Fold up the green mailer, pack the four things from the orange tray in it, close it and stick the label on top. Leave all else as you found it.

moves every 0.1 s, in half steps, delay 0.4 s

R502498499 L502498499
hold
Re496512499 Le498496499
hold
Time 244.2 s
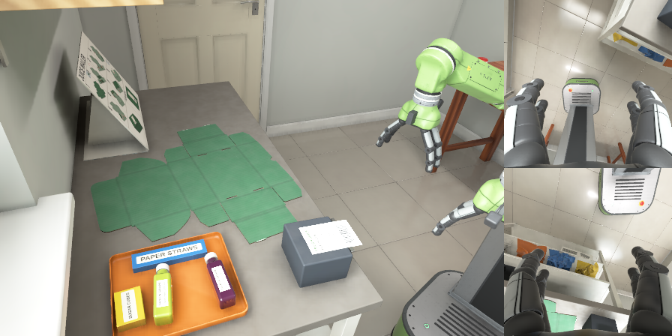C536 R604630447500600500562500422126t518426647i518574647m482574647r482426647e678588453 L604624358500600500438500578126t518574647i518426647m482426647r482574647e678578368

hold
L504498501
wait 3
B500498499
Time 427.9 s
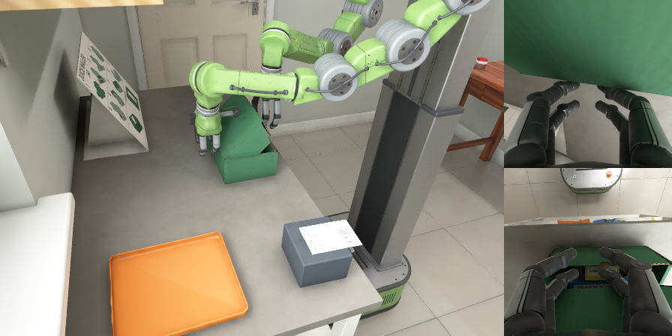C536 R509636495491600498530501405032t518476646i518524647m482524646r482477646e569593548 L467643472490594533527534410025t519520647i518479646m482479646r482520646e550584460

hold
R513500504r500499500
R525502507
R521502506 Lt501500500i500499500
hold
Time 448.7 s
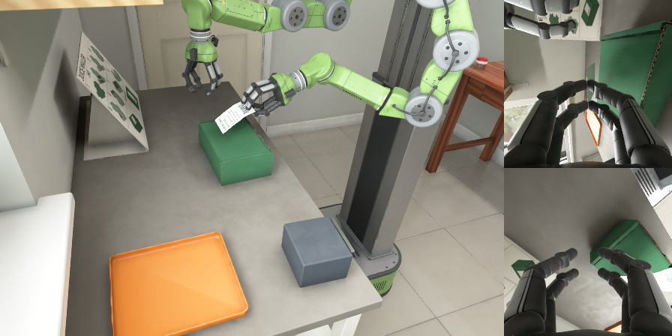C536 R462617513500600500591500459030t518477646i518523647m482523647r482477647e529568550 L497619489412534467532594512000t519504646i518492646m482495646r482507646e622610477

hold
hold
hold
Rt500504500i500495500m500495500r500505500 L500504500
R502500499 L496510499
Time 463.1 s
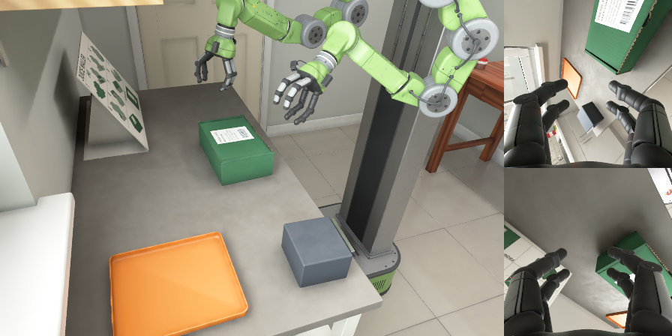C536 R469618527476596490589518459061t518461647i518538647m482538647r482461646e548586564 L523609464440562449547579540060t518538646i518462646m482462647r482538646e628604479

hold
hold
hold
hold
hold
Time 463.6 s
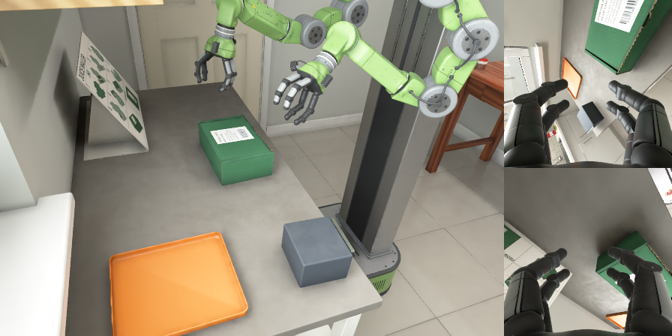C536 R469618526476596490589519459061t518461647i518538647m482538647r482461646e548586564 L523609464440562449547579540060t518538646i518462646m482462647r482538646e629604479

hold
hold
hold
hold
hold
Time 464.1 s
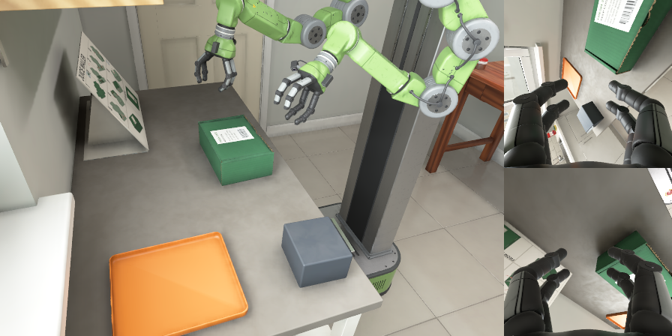C536 R469618526475596490589519459061t518461647i518538647m482538647r482461646e548586564 L524609464440562449547579540060t518538646i518462646m482462647r482538646e629604479

hold
hold
hold
hold
hold
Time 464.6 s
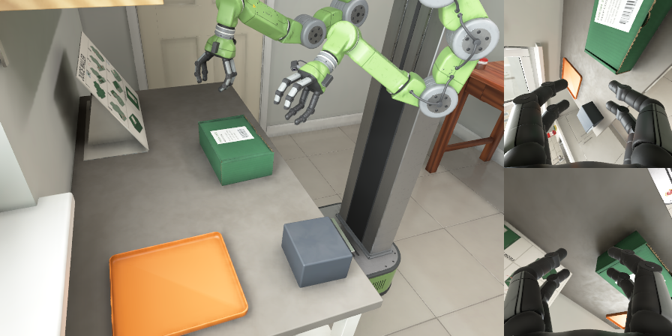C536 R469618526475596490589519459061t518461647i518538647m482538647r482461646e548586564 L524609464440562449547579540060t518538646i518462646m482462647r482538646e629604479

done
